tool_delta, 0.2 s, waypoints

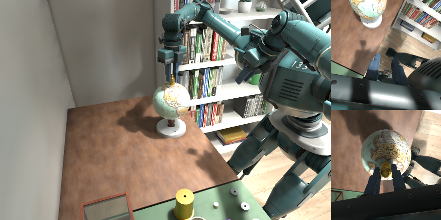R 24 358 811, -1 100 0, 75 0 66, 23. L 255 297 664, -26 88 40, 83 -1 56, 26. Base. Camera 616, 0 53 85, 100 1 0

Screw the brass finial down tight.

R499499500501499501518 L500500500 B500500500
